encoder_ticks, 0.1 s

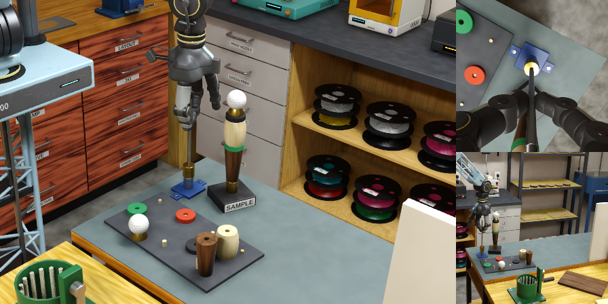R joints 8 19 27 116 -12 47 -86, 594 149 1071, 0 0 -100, -38 93 0, 2, tips 0 -14 176, 30 100 175, 0 11 178, -30 100 175. Torso joints 532. Base. Camera 1508 -875 1760, -54 69 -49, 77 63 4
2135,2268,2359,3370,1913,2586,1071,2,0,-14,176,30,100,175,0,11,178,-30,100,175,532,0,0,2048

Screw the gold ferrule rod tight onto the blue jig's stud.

2094,2261,2310,3369,1937,2584,1283,0,0,0,169,30,98,175,0,-10,167,-30,100,174,532,0,0,2048
